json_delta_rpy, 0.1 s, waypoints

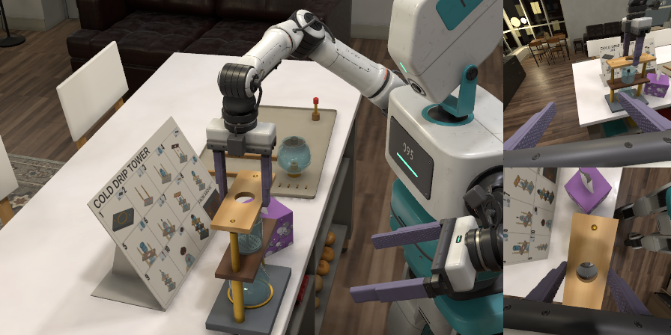R 485 -37 281, 0 0 -100, -88 48 0, 79. L 356 318 349, 74 -52 -42, -58 -82 0, 128. Base. Camera 707 1114 1055, -17 -84 -52, -97 23 -4

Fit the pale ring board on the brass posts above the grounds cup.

{"right": {"position": {"x": -0.4, "y": 0.5, "z": -8.7}, "grip": 0.54}, "left": {"position": {"x": 0.0, "y": 0.2, "z": 0.2}, "rotation": {"roll": 0.0, "pitch": -0.1, "yaw": 0.1}}}
